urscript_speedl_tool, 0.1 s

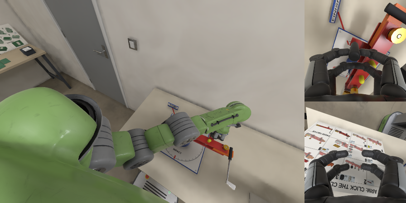R 648 609 -245, 0 100 0, -97 0 23, 28, tips 18 -22 130, 18 22 130, -18 22 130, -18 -22 130. L 382 681 272, -1 100 0, -12 -1 -99, 17, tips 18 14 130, 18 -19 130, -18 -5 129, -18 5 129. Base. Camera 851, 0 79 61, 100 0 0

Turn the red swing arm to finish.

speedl(in_tool([0.000, 0.000, 0.000, 0.00, 0.00, 0.00]), a=5) # right
rq_move(198) # right
set_thumb([0.000, 0.000, 0.000]) # right
set_index([0.000, 0.000, 0.000]) # right
set_middle([0.000, 0.000, 0.000]) # right
set_ring([0.000, 0.000, 0.000]) # right
speedl(in_tool([-0.006, -0.102, 0.000, 0.04, -0.02, -0.73]), a=5) # left
rq_move(251) # left
set_thumb([0.000, 0.000, 0.000]) # left
set_index([0.000, 0.000, 0.000]) # left
set_middle([0.000, 0.000, 0.000]) # left
set_ring([0.000, 0.000, 0.000]) # left
set_base([0.000, 0.000, 0.00])
